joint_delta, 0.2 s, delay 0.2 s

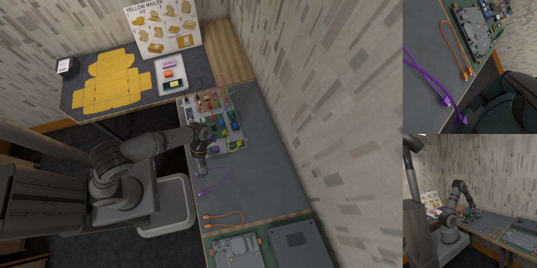R joints -3 28 18 106 141 -82 -60, 397 13 104, -32 -2 -95, 4 -100 1, 3, tips 13 28 104, 14 49 105, 5 37 54. Torso joints 532. Base. Camera 464 -167 903, -3 41 -91, 97 -21 -12

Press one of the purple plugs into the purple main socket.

R437414527546471559683497t501511497i501489496m500500499 B500500500
